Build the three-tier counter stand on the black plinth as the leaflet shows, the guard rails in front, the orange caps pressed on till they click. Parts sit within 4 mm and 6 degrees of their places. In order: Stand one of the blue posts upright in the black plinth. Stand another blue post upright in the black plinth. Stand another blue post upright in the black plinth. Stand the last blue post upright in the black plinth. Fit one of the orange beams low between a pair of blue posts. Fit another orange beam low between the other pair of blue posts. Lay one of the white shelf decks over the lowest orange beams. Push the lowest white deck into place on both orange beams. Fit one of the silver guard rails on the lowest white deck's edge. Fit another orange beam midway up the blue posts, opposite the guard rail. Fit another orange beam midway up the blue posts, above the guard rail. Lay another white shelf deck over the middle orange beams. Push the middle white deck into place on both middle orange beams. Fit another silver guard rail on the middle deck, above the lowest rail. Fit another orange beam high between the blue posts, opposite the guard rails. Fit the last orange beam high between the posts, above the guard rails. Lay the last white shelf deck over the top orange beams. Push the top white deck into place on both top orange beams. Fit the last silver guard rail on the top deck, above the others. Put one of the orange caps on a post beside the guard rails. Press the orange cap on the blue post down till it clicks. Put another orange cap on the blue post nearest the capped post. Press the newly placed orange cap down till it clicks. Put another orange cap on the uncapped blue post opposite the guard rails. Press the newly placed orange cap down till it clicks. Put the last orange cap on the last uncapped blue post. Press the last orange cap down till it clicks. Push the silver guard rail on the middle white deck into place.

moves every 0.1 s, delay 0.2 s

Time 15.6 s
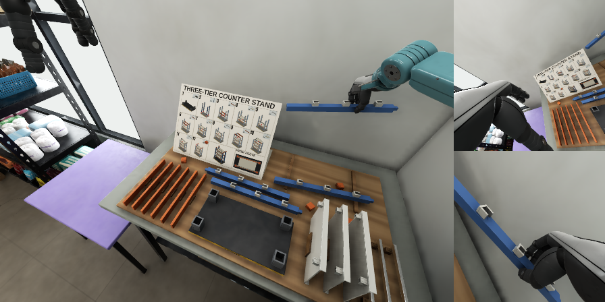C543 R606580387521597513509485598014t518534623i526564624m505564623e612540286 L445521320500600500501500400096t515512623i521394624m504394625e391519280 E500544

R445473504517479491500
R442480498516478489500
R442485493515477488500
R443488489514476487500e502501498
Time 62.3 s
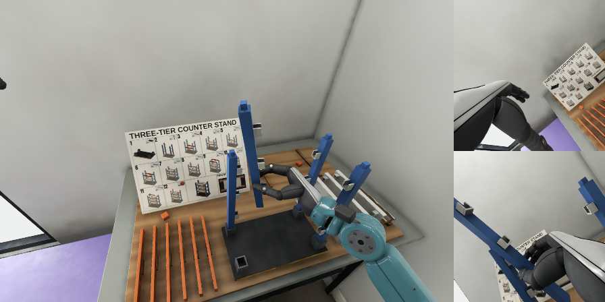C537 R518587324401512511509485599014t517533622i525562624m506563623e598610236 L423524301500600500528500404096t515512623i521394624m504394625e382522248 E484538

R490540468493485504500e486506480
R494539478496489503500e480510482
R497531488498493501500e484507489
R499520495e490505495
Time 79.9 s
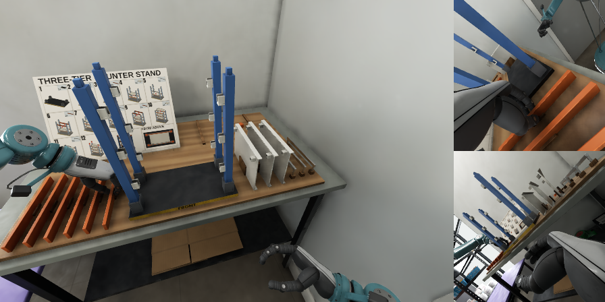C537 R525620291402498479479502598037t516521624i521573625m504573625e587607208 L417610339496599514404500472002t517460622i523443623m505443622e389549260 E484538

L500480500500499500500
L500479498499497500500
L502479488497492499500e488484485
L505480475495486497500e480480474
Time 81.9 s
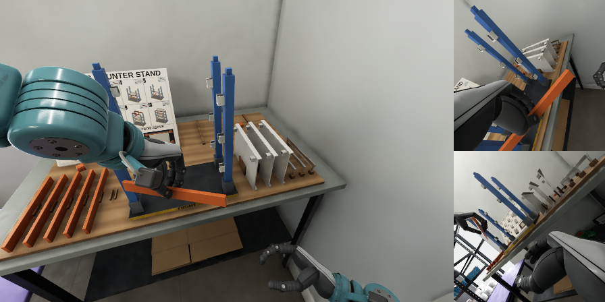C537 R525621291402497479479502598037t516521624i521573625m504573625e587607208 L475575312495600496470495405002t518460622i523443623m505443622e410499257 E484538

L490500527503495501500e497513510
L484500530501496500500
L480499530501495500500
L477500529501494500500
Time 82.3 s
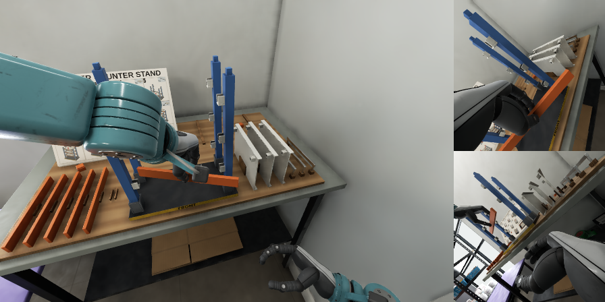C537 R525620291402498479479502598037t516521624i521573625m504573625e587607208 L477575325489599508480505402002t518460622i523443623m505443622e417501264 E484538

L477499528500492500500
L480500527500491500500
L487500523500491500500
L493501520501491500500e505512510
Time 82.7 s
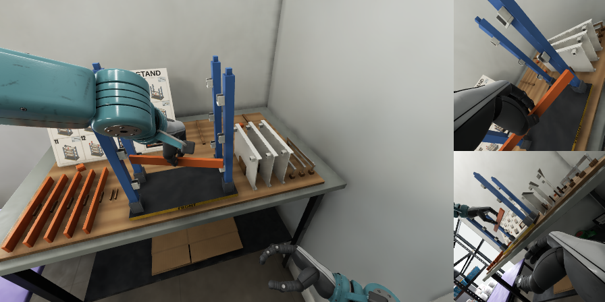C537 R525621291402498479479502598037t516521624i521573625m504573625e587607208 L467575337489599506490505401002t518460622i523443623m505443622e416505266 E484538

L499502523501488500500
L501504527500485500500
L503504523500487500500
L503503516501491500500
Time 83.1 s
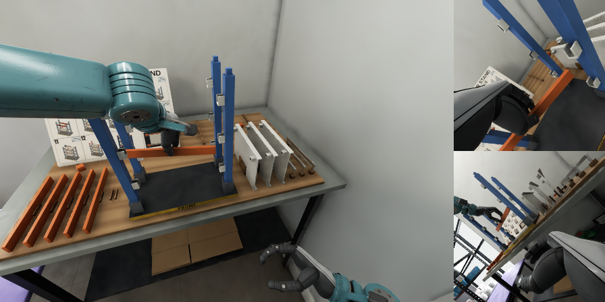C537 R525621291402498479479502598037t516521624i521573625m504573625e588607208 L465576345488599505503506400002t518460622i523443623m505443622e419509270 E484538

L501501508501495500500
hold
L501500500
hold
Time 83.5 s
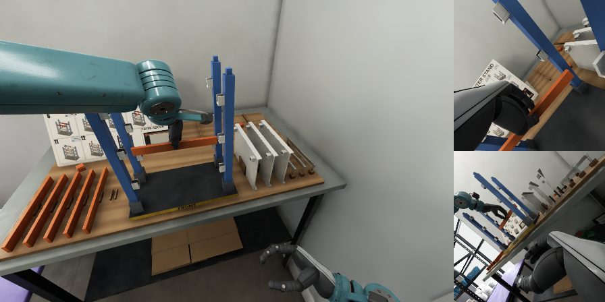C537 R525621291402498479479502598037t516521624i521573625m504573625e587607208 L465577352488599504518506402002t518460622i523443623m505443622e426513274 E484538

hold
L501501503500501501500
L501502505
L502502507500501501500
L501502507
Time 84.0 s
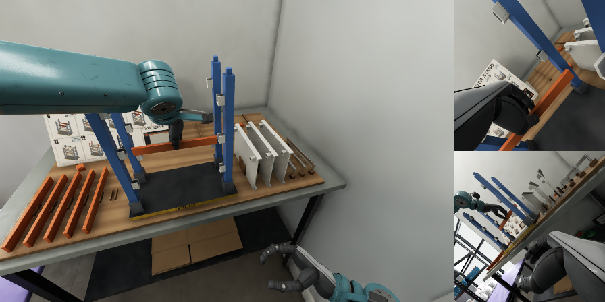C537 R525621291402498479479502598037t516521624i521573625m504573625e587607208 L466577353487599504517506402002t518460622i523443623m505443622e427513275 E484538

L499502508500503500500
L497503509500504500500
L494502506
L493501502
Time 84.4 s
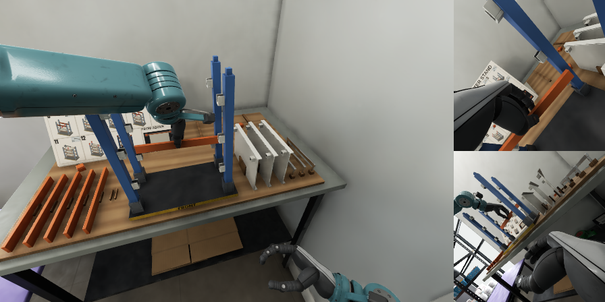C537 R525621291402497479479502598037t516521624i521573625m504573625e587607208 L466578356486599504515506401002t518460622i523443623m505443622e428515276 E484538

L495501501500498500500
L497501503500496500500
L499502505500495500500
L499502506500494500500
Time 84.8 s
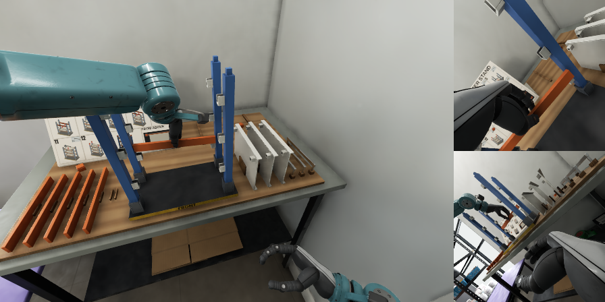C537 R525620291402498479479502598037t516521624i521573625m504573625e587607208 L464579358487599504514506401002t518460622i523443623m505443622e427517276 E484538

L500502504
L501501502500498500500
L501501501
hold
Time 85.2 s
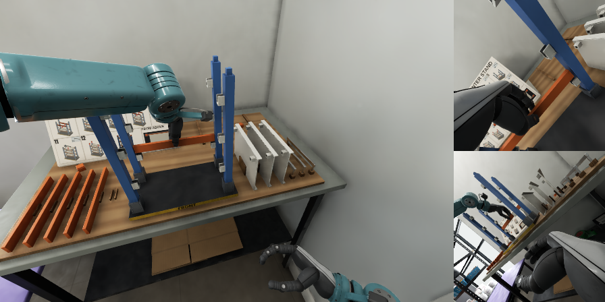C537 R525621291402498479479502598037t516521624i521573625m504573625e587607208 L463580360486599503521506402002t518460622i523443623m505443622e430518277 E484538

hold
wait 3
L500501500500501500500
L500503500
L500505500
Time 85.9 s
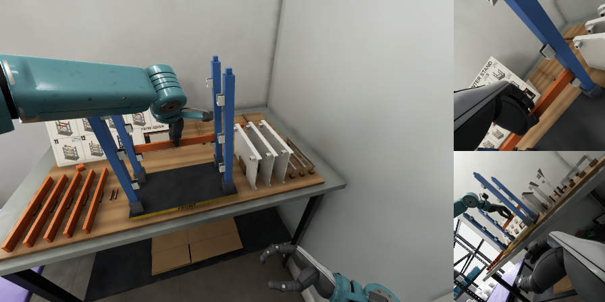C537 R525621291402498479479502598037t516521624i521573625m504573625e587607208 L464580360486599503521506402002t518460622i523443623m505444622e431519278 E484538

L500506499e496508502
L500506499
L499506500
L500507500
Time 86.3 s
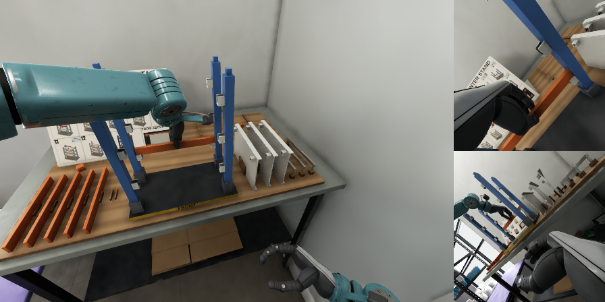C537 R525621291402498479479502598037t516521624i521573625m504573625e587608209 L464583360486599503521506402002t518460622i523443623m505444622e429521279 E484538

L500506500
L500503500
hold
L500500500
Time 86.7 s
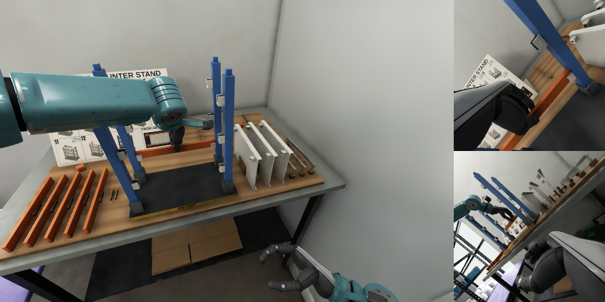C537 R525621291402497479479502598037t516521624i521573625m504573625e587608209 L463585360486599503521506402002t518460622i523443623m505444622e429523279 E484538

hold
Lt501483492i499509496m500507496
Lt500494498i500503499m500502499
Lt500501500i500499500m500499500
Lt500501500i500499500m500499500
Lt500501500i500498500m500498500
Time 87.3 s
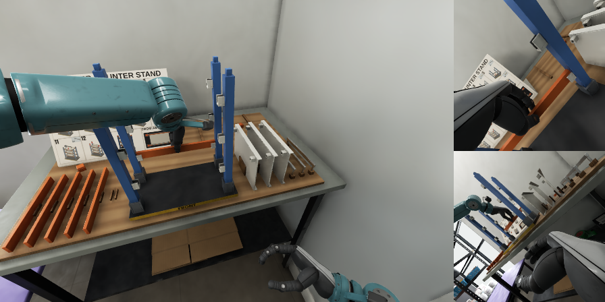C537 R525621291402497479479502598037t516521624i521573625m504573625e587608209 L463586360486599503521506402004t518461622i524442623m505443622e429523279 E484538

Lt500502500i500498500m500498500
Lt499507500i500495500m500495500
Lt498509501i499493501m499494502
Li498495502
Lt498505501m499496502
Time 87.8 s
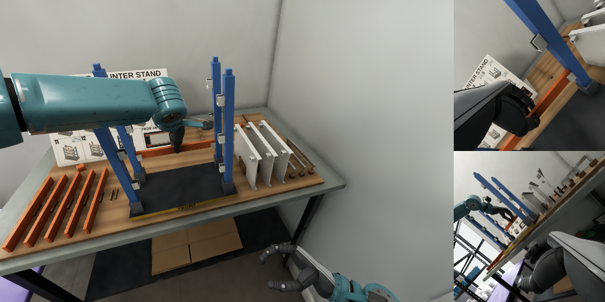C537 R525621291402498479479502598037t516521624i521573625m504573625e587608209 L463585360486599503521506402011t518465622i524439624m505440622e429523279 E484538

Lt499503501
Lt499502501i499499500m500498501
L500499500
L500494500
L500487500
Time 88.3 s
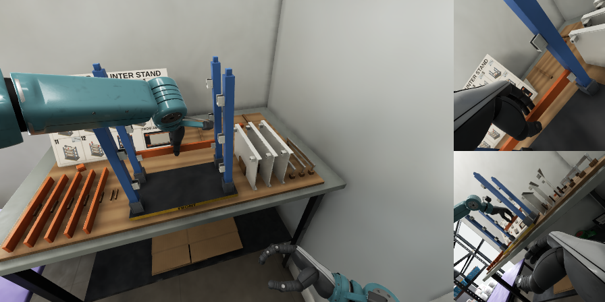C537 R525621291402498479479502598037t516521624i521573625m504573625e587608209 L463585360486599503521506402025t515474624i522433625m504433625e429523279 E484538

L500483498500503500500
L500482493499507500500
L501483478496513501500
L501484461494519501500e468478480
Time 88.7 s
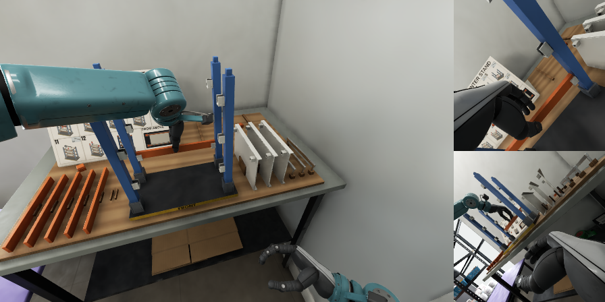C537 R525621291402497479479502598037t516521624i521573625m504573625e587608209 L463581360486599503519506402026t515474624i521433625m504433625e428521278 E484538

L498488448493524501500
L495491442491527501500
L492493441488528501500
L489496443486528501500e463499475
